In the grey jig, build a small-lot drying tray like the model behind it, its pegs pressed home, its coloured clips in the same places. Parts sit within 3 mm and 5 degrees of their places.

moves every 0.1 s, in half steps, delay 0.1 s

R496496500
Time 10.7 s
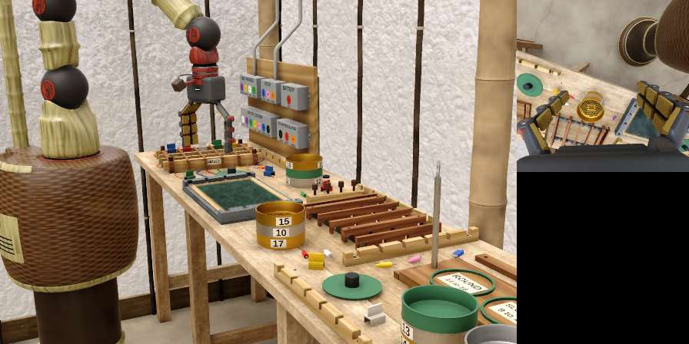C514 R466584631499600500430499571132e394450672

R505508484500494500500
R516526461500482500460
R527548433500466500460
R536562415500448500460
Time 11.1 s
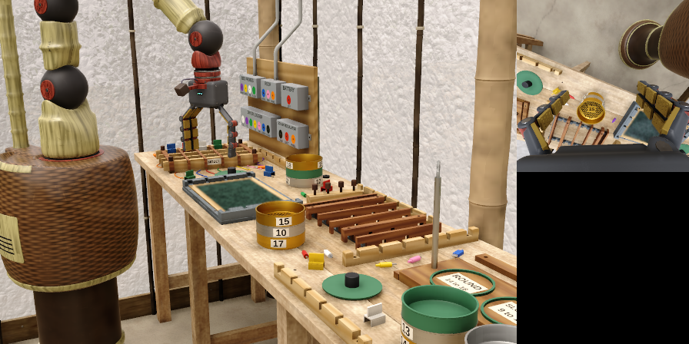C514 R469589624499600501422499562125e401454666

R540570406500434498460
R542570404498426498460
R540568404498422498460
R540568404498420498460
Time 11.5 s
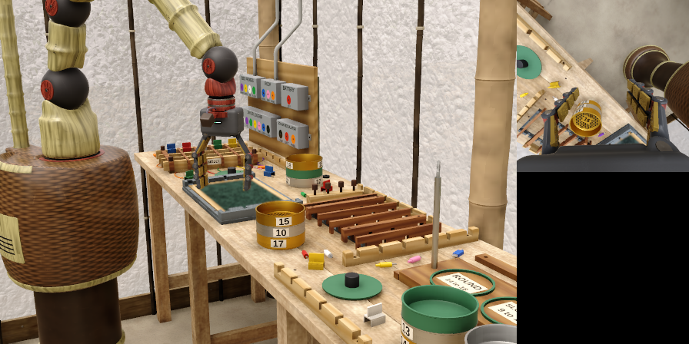C514 R477602607499600501403498525095e411462655

R540568406498426498460
R538568406496434496460
R536558417496448496462
R527544435498464498500
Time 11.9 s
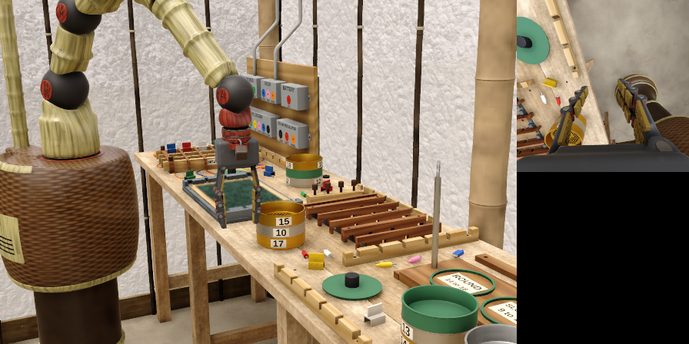C514 R486616588499600501403499475058e423477641

R516526461498480498500
hold
hold
hold
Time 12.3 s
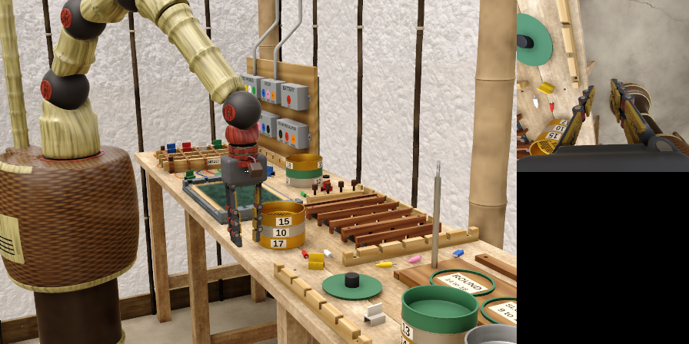C514 R489622581499600501407500463034e427485634

R498496500
hold
hold
R498494500
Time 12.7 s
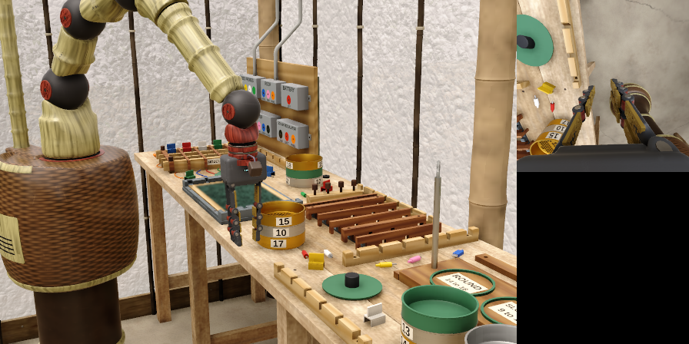C514 R489621581500600500407500464034e427485634

R496492500
hold
hold
R498498500
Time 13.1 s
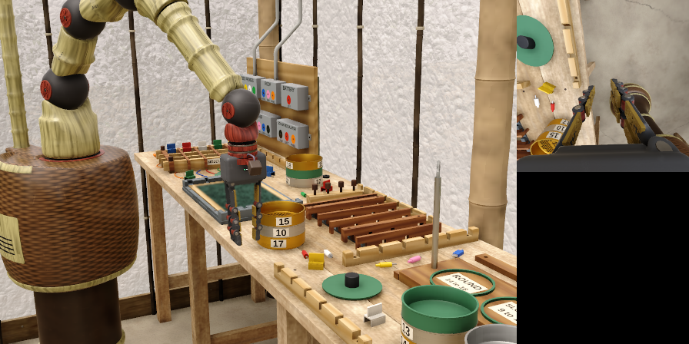C514 R489621581500600500407500464034e427485634

hold
hold
B500495500
B501486500
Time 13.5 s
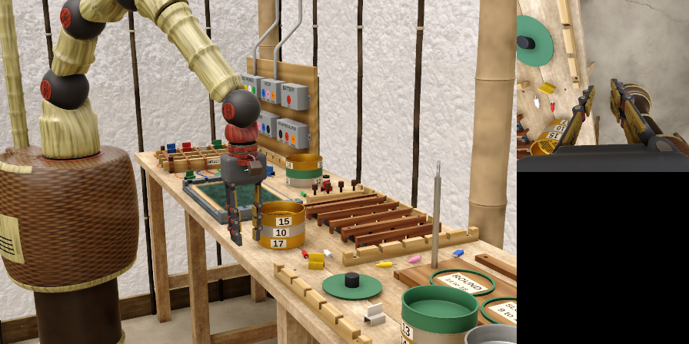C514 R489621581500600500407500464034e427485634

B501475500
B502467500
B502460500
B502454500
